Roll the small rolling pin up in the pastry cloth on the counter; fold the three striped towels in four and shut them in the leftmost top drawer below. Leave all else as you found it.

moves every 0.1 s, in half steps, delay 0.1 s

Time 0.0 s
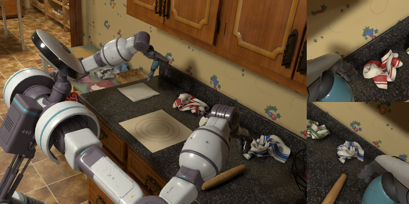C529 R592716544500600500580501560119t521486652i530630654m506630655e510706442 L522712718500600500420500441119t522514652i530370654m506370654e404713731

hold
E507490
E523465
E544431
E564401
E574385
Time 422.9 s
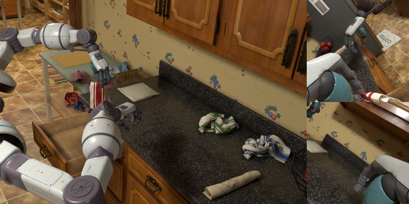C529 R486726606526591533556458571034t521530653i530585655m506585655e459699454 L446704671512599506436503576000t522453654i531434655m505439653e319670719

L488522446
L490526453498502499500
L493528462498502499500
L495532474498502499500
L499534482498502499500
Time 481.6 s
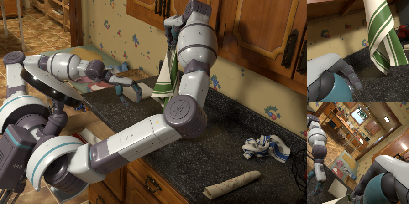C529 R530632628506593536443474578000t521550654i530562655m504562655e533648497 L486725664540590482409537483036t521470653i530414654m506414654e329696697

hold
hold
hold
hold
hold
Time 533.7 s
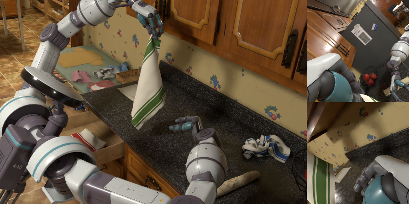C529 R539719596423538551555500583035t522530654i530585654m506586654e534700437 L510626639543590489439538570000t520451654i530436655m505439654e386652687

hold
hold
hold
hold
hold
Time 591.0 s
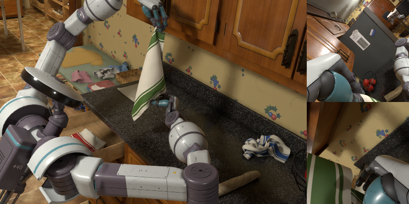C529 R516709641425509566566507574066t521515654i530601655m505601655e549697473 L514617639542590486445537575000t521450654i530436655m506439654e396649683

R492496504500506500500t500502500i500499500
R490496503500506500500t500504500i500497500m500496500
R490498503500508500500i500498500m500499500
R494498501500508500500t501511498i500493499m500496499e490446507
R493498500500508500500t500501500i500498500m500497500
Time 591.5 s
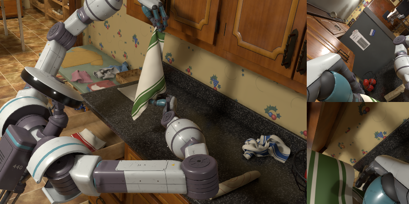C529 R514709642429509570571507570057t521520654i530597655m505598655e547689474 L514617639542590486445537575000t521450654i530436655m506439654e396649683

R492498497500508500500t500502500i500496500m500495500
R492500497500508500500t499502501i500496501m500495501
R495498496503508500500i500494500m500494500
R495500496503508500500t500504500i500495500m500495500
R497502498500508500500t500505500i500494500m500494500
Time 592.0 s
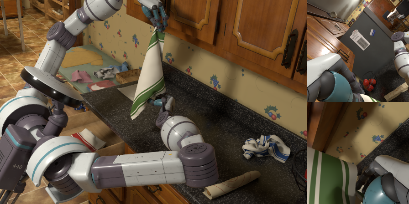C529 R513708641435508575576506565043t521526654i530590655m506590655e545678475 L514617639542590486445537575000t521450654i530436655m506439654e396649683

R497500498500506500500t500505500i500495500m500495500
R494500498501504498500i500495500m500495500
R498500499t500503499m500498499
Rt501515496i500490497m500494498
Rt502525493i500484495m501491497
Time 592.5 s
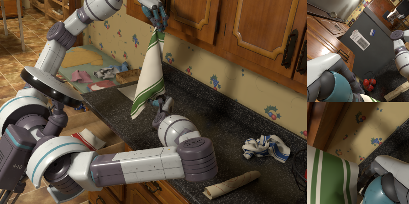C529 R512708641438508578578505562030t522532653i530582655m506583654e543673476 L514617639542590486445537575000t521450654i530436655m506439654e396649683

Rt502523494i500486496
Rt501511497i500493499
Rt500498501i500500501m500499501
Rt500494503i500502502
Rt500492503i500503502m499501502
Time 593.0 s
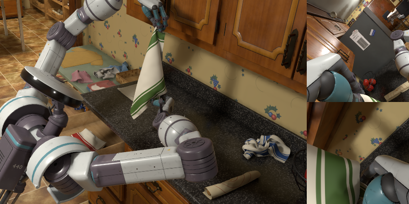C529 R512708641438508578578505562001t522552649i530570652m506575652e543673476 L514617639542590486445537575000t521450654i530436655m506439654e396649683

Rm499500501
Rt499496502
Rt499497501
hold
hold
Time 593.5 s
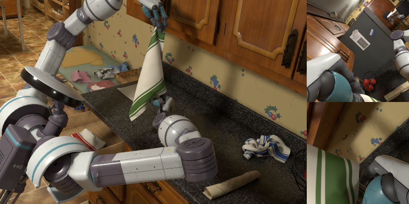C529 R512708641438508578578505562011t522543652i530573654m505575654e543673476 L514617639542590486445537575000t521450654i530436655m506439654e396648683

Rt500498501i500501501
Rm500500501
hold
Rm500499500
Rt500501500i500499500
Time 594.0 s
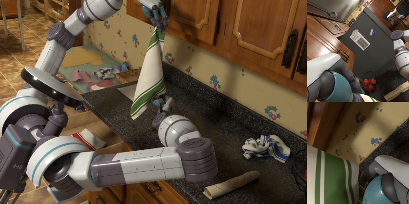C529 R512708641438508578578505562014t521540653i530574655m505575655e543673476 L514617639542590486445537575000t521450654i530436655m506439654e396648683

hold
hold
Rm500499500
hold
hold
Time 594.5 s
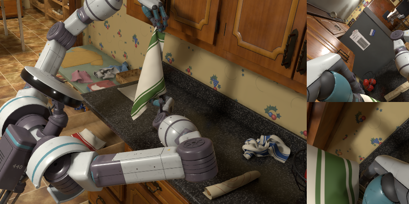C529 R512708641438508578578505562012t521541653i530573655m505574654e543673476 L514617639542590486445537575000t521450654i530436655m506439654e396649683

hold
hold
hold
hold
hold
